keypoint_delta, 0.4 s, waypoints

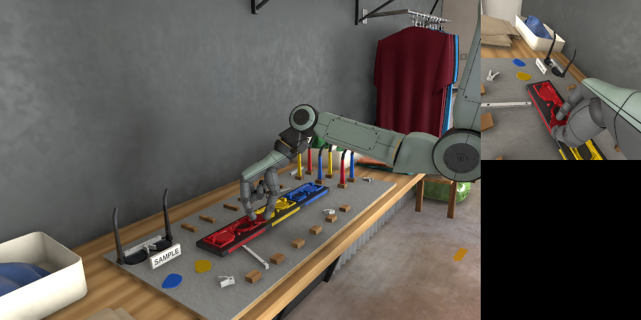R 29 368 839, -2 99 -16, -99 1 14, 5, tips 19 39 149, 22 72 150, 8 54 78, -14 50 69. Base. Camera 436, -1 26 97, 100 5 0

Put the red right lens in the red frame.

R471499498475501502491501517t501506499i501494498m500500500r500500500 B500500500
